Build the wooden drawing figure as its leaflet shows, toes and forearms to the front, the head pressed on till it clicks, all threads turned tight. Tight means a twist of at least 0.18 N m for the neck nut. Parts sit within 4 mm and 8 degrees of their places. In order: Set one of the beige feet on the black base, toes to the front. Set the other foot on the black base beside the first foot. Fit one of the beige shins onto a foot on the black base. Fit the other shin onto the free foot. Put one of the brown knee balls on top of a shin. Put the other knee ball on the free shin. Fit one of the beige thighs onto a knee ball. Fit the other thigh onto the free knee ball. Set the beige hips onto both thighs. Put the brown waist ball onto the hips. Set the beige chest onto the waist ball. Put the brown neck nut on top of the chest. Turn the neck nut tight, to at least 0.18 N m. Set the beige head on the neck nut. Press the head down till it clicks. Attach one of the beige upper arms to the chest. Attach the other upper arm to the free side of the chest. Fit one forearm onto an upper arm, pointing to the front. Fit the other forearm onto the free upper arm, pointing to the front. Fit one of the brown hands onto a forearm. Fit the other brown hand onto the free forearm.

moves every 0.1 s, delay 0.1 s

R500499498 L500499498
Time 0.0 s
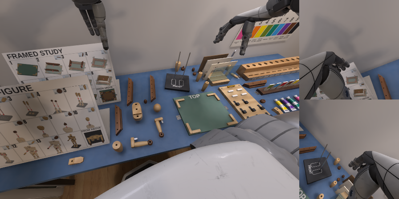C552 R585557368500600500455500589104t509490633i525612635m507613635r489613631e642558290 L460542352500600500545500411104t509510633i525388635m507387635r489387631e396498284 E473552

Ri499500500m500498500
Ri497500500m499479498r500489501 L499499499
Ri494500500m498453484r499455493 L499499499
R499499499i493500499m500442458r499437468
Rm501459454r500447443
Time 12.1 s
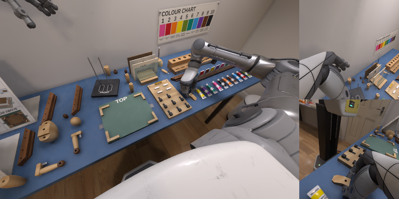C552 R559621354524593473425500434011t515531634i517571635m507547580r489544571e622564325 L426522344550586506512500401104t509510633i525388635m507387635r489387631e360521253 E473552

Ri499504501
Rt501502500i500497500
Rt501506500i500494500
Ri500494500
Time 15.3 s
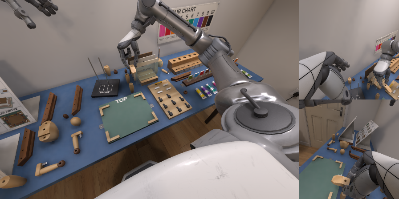C552 R476577364512593465405500469007t516534634i517566635m507549568r489546560e570561358 L426523344550586506512500401104t509510633i525388635m507387635r489387631e360521253 E473552

R447478505501508501500
R447479505500508501500
R447479506501509501500
R447479506501509501500
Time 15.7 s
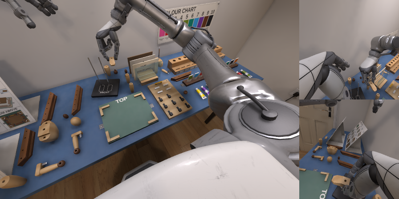C552 R454569366508593464402500480007t516534634i517566635m507549568r489546560e551556361 L426522344550586506512500401104t509510633i525388635m507387635r489387631e360521253 E473552

R447479506501508501500
R452483505501507501500
R460491504501506501500
R474502503501505501500
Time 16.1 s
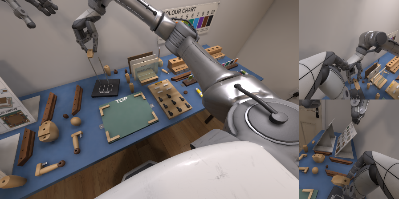C552 R433561369504593464401500490007t516534634i517566635m507549568r489546560e532548360 L426522344550586506512500401104t509510633i525388635m507387635r489387631e360521253 E473552

R488513502
R498516501
R502510501t502510497i501491497
R502502500t501506498i500494498
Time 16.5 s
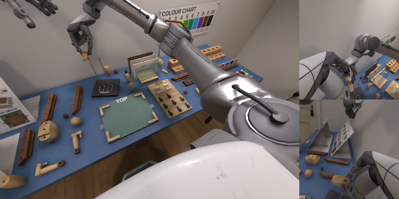C552 R428566369502593464400500493007t516534634i517566635m507549568r489546560e527549359 L426522344550586506512500401104t509510633i525388635m507387635r489387631e360521253 E473552

Rm500500501r500500501
Rm500499502
Rr500499502
hold
R502499500
hold
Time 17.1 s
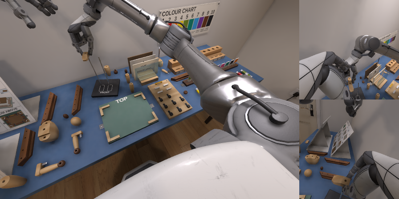C552 R428566370502593464400500493007t516534634i517567635m507548570r489545562e527550359 L426522344550586506512500401104t509510633i525388635m507387635r489387631e360521253 E473552

R502499499
hold
hold
R502500501499502500500
R503502501498504499500
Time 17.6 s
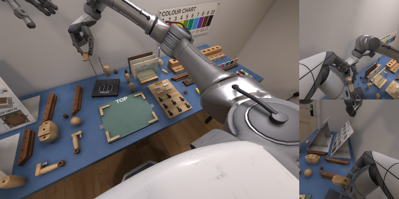C552 R428566370502593464400500493007t516534634i517567635m507548570r489545562e528550359 L426522344550586506512500401104t509510633i525388635m507387635r489387631e360521253 E473552

R503503501
R502504500
R501505499
R500505499
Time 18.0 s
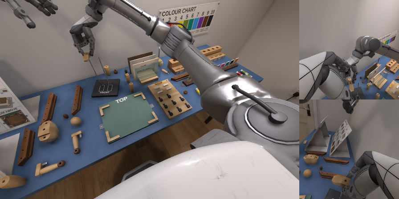C552 R428567370502593463400500497007t516534634i517567635m507548570r489545562e528551359 L426522344550586506512500401104t509510633i525388635m507387635r489387631e360521253 E473552

R501503499
hold
hold
hold
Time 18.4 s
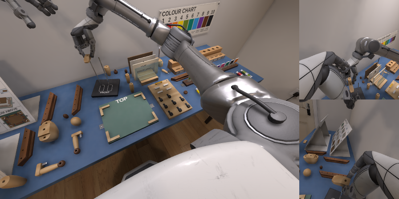C552 R428569370502593463400501497007t516534634i517567635m507548570r489545562e528552359 L426522344550586506512500401104t509510633i525388635m507387635r489387631e360521253 E473552

R501510499e500503500
R501521499
R501529500
R501531499
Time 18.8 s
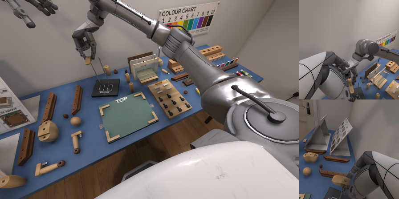C552 R428574370502593463400501497007t516534634i517567635m507548570r489545562e530555359 L426522344550586506512500401104t509510633i525388635m507387635r489387631e360521253 E473552

R501532499500501501500
R501532499
R501532499
R501532499
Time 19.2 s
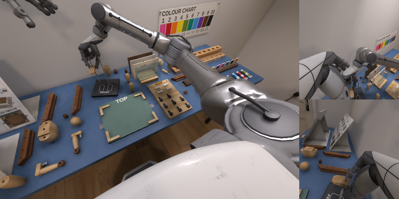C552 R428587370501593462400500498007t516534634i517567635m507548570r489545562e531563358 L426522344550586506512500401104t509510633i525388635m507387635r489387631e360521253 E473552

R501533499
R501532499
R501532499
R501532499
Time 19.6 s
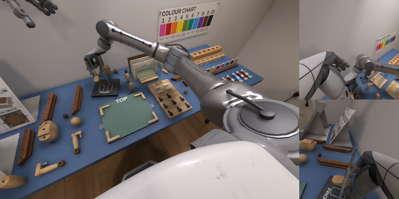C552 R428601370501593462400500497007t516534634i517567635m507548570r489545562e532571357 L426522344550586506512500401104t509510633i525388635m507387635r489387631e360521253 E473552

R501530500
R501526499e498511496
R501519499
R501513499
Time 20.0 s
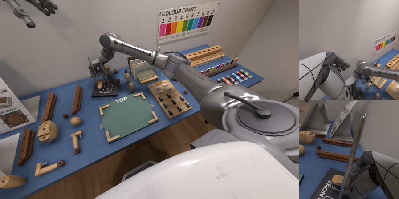C552 R428612370501593462400500497007t516534634i517567635m507548570r489545562e532576355 L426522344550586506512500401104t509510633i525388635m507387635r489387631e360521253 E473552

R501506499
hold
R501499500
hold
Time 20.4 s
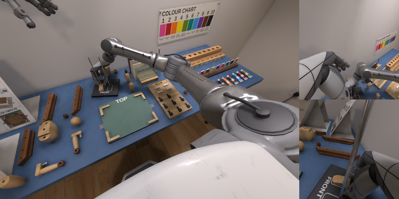C552 R428616370501593462400500498007t516534634i517567635m507548570r489545562e532577355 L426522344550586506512500401104t509510633i525388635m507387635r489387631e360521253 E473552

Rt501505499i501495499 L501497499
Rt500502500i500498500 L501488499
R501497500t500499500i500501500 L501477499
R501496500 L501465499
R501493502t500499500 L501456499
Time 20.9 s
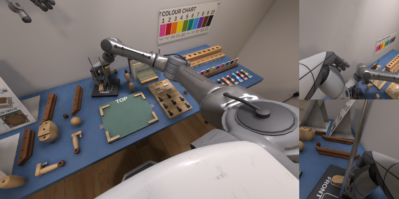C552 R428616370501593462400500498009t516533634i516568636m507548570r489545562e532577355 L426516344550586506512500401104t509510633i525388635m507387635r489387631e362517255 E473552

R501485505t500499500i500501500 L501451500
R501476508t500497500i500503500 L501449500
R501469508t499493500i500507500m500500502r500499503 L501449499
R501463507t499491500i500509500m500498504r500499505 L501449499
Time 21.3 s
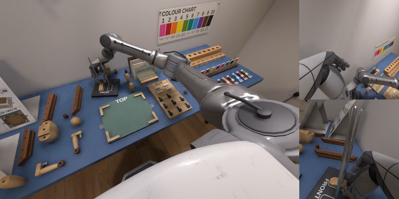C552 R428609373501593462400500498012t515531634i517571635m507548570r489545562e531572356 L425497344550586506512500401104t509510633i525388635m507387635r489387631e369506259 E473552

R501454504m500499507r500499506 L501451499
R501446501m499500507r500499505 L502454499
R501442499m499501506r500499504e493467505 L502463499
R502442498e495466504 L501472499
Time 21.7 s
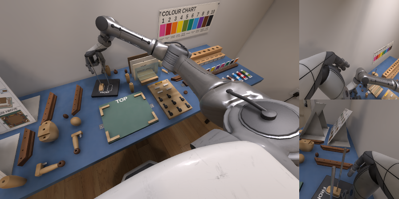C552 R428590375501593463400500498023t514523634i517579636m507547578r489544569e529561358 L425477344550586506512500401104t509510633i525388635m507387635r489387631e377495262 E473552

R508444496500502500500e503471504 L500485499
R517448493501506500500e516475506
R532461489502511499500e538485507
R545476483502516499500e557498505
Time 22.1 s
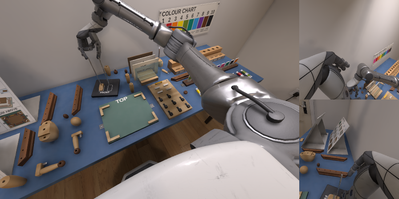C552 R433568373499593464400500503024t514523634i517579636m506547580r489543571e538551361 L425472344550586506512500401104t509510633i525388635m507387635r489387631e380492262 E473552

R553490480501518499500e564503502
R552498480501518499500e564505497
R537510486500513499500
R519517492500506499500
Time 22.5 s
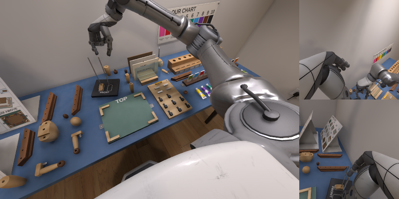C552 R452565366491594468404500528024t514523634i517579636m506547580r489543571e562553360 L425472344550586506512500401104t509510633i525388635m507387635r489387631e379493262 E473552

R505516497
hold
R500500499
hold
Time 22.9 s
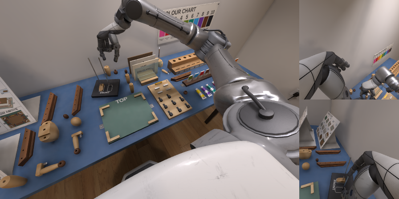C552 R454570365491594468405501530024t514523634i517579636m506547580r489543571e564555359 L425473345550586506512500401104t509510633i525388635m507387635r489387631e379493262 E473552

R501499498500501500500
hold
L501499498
hold
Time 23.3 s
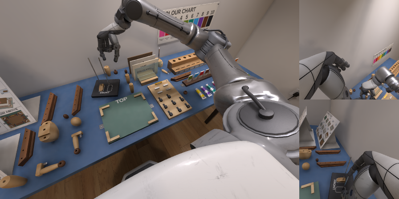C552 R455570365491594468405502531024t514523634i517579636m506547580r489543571e564555360 L425473344550586506512500401104t509510633i525388635m507387635r489387631e379493262 E473552

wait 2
L500499498 B500502500
B498508500
R500499499 B496517500
B494528500
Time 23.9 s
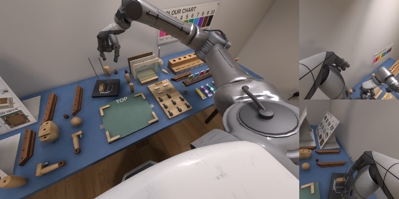C552 R454570365491594468405501531024t514523634i517579636m506547580r489543571e563555358 L425473344550587506512500401104t509510633i525388635m507387635r489387631e377493261 E473552

B493537500
B491545500
B489552501
B488559501
